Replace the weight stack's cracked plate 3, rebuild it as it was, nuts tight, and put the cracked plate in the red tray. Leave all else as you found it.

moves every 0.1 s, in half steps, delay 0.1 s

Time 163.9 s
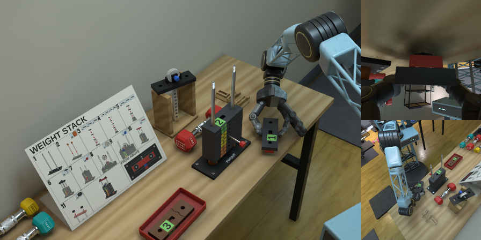C541 R570786557488555417599498485048t500464675i530616664m500535677r470616665e590670530

Ri500492505r500492505
R502494501i500492505r500492505
R502486501i500492505r500493504
R500472500i500492504r500493504
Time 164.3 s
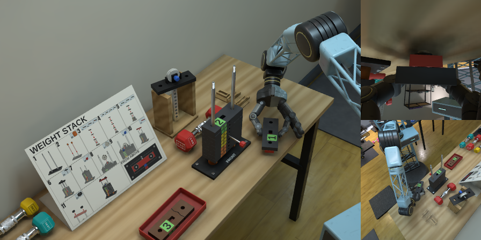C541 R570785557488555417599498485048t500465675i530605671m500535677r470605671e590669530

R500460500
R499454502i500496502r500495503
R501458503i500495502r500496502
R500470500
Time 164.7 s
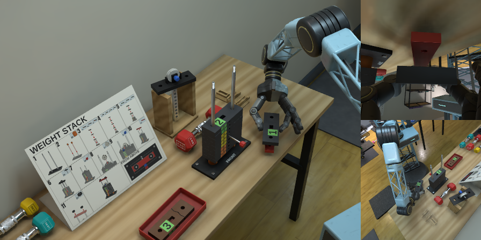C541 R570778558488555417599498485048t500465675i530599674m500535677r470600674e591665528

R500484500
hold
Rr500499500
hold
R497484501
